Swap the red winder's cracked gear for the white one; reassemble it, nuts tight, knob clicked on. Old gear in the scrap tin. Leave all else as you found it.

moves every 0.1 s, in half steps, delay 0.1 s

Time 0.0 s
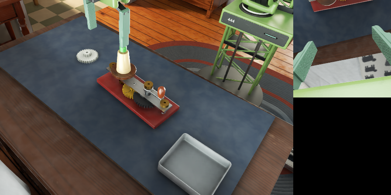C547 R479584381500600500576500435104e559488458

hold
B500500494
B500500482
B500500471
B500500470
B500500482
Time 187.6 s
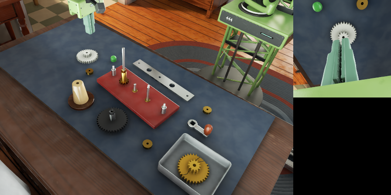C547 R455621436500600500444500417008e538491482

R472572527500494500500
R475566523
R482548519500498500500
R487532514500498500500
R493516507
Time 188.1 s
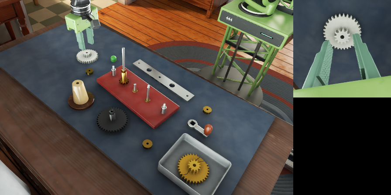C547 R449638442500600501447500415037e528500482

hold
hold
hold
hold
R500518500
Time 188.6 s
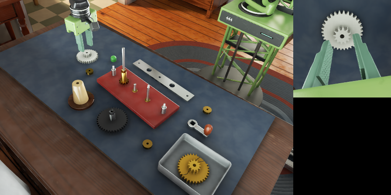C547 R448641443500600500448500415037e526502482

R500538500500498500500
R500544500
R500534500
R500518500
hold
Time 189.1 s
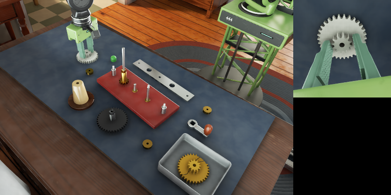C547 R448649443500600500448500414037e523506481

hold
R500500500500500500463
hold
hold
hold
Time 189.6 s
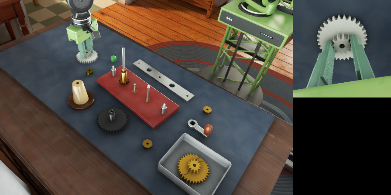C547 R448649443500600500448500414029e523506481

hold
hold
hold
hold
R500478500
R500452500
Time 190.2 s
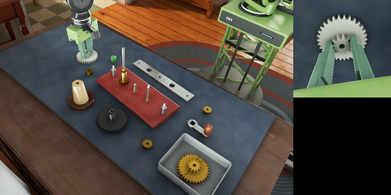C547 R448649443500600500448500414028e523506481

R502426500
R502416498
R506410493
R513410484500502500500
R536426464500506500500
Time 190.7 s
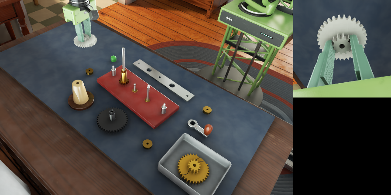C547 R449628442500600500448500414028e531496484

R556442446500508500500
R567454434500508500500
R569458432500510500500
R569458430500510500500
R569460430500510498500
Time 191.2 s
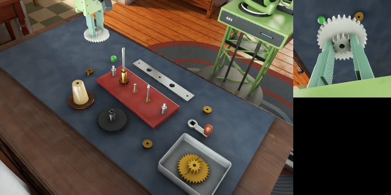C547 R463614428499600500442500418028e545486479

R569460430500510498500
R569460430498508500500
R569460430498508500500
R569460430500510500500
R565464434500510500500
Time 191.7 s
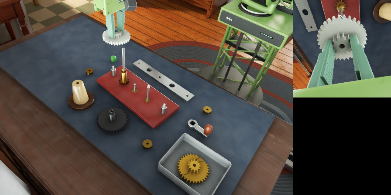C547 R483602407499600500435500424028e559480471

R559470439500508500500
R549492451500506500500
R539524461500506498500
R520552480
R506564493498500500500
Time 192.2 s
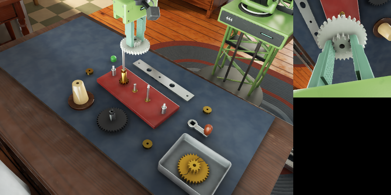C547 R497601393500600501430500429028e567479464

R500570500
R500572502
R500570500
R500570500
R500570500
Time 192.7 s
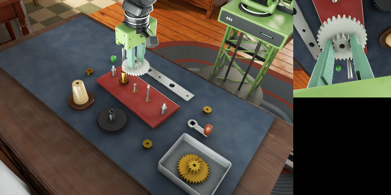C547 R497620393500600500430500429028e562485458

R500568500
R500556500
R500540500
R500520502
R500508500
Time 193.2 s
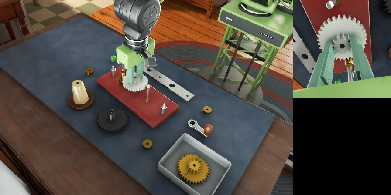C547 R497635393500600500430500429028e557493453

hold
hold
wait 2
R498502500
R498508502
R498510502
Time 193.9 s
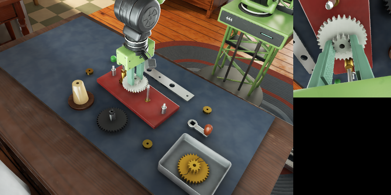C547 R497636393500600500430500429028e557493453

R500510500
R500510498
R500512500
R500512500
R500510500
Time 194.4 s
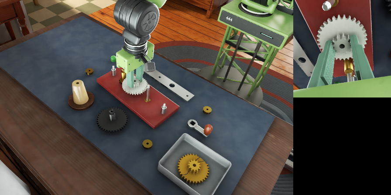C547 R496638393500600500430500429028e555495452

R500510500
R500510500
R500512500
R500510500
R500510500
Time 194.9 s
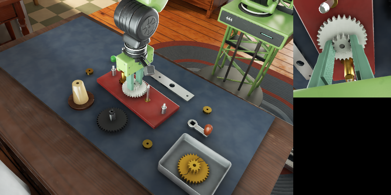C547 R496642393500600500430500429028e554497451

R500508500
R500506500
hold
hold
R500500500500500500510
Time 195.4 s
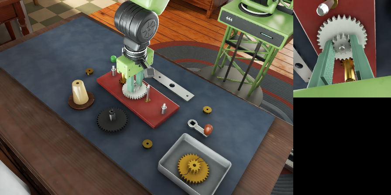C547 R497644393500600500430500429028e554497450

R500500500500500500509
hold
hold
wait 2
R500480500
R498460498
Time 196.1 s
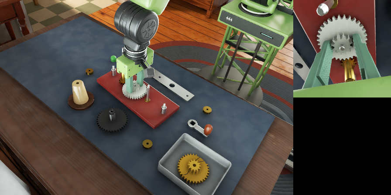C547 R497644393500600500430500429037e554498450

R495446487
R488450471500500498489
R475470450
R466494434500500500500
R461512423
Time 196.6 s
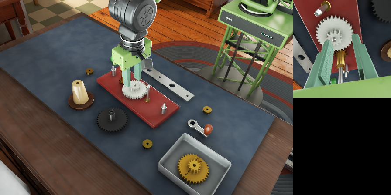C547 R494632387500600500430500429029e556495451

R459514420
R463514423
R467514432
R475508450
R482504466
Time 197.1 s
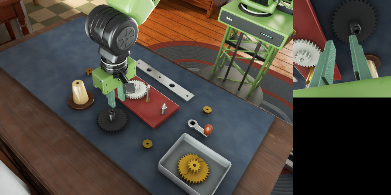C547 R483635367500600501430501429026e550511439

R491502484
hold
R500500500
hold
hold
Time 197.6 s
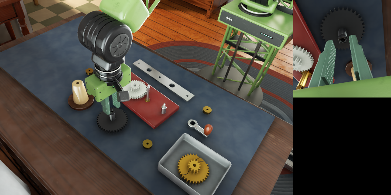C547 R481636362500600500430500429026e549515436

hold
hold
R498522500
R498544500
R498550500
R500538500
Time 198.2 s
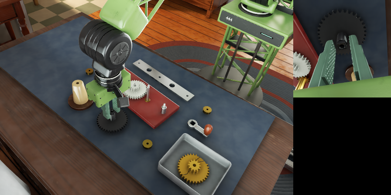C547 R481642362500600500430500429026e548518435

R500520500
R500510500
hold
R500500500500500500474
hold
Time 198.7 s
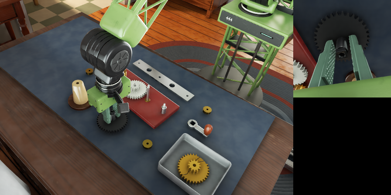C547 R481646362500600500430500429026e546520434

hold
hold
hold
hold
hold
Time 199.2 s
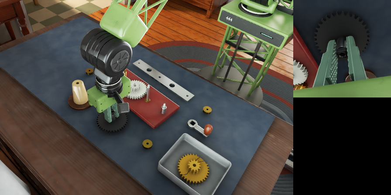C547 R481646362500600500430500429017e546520434

hold
R500480500
R502456502
R512432511
R525424519
R546436536
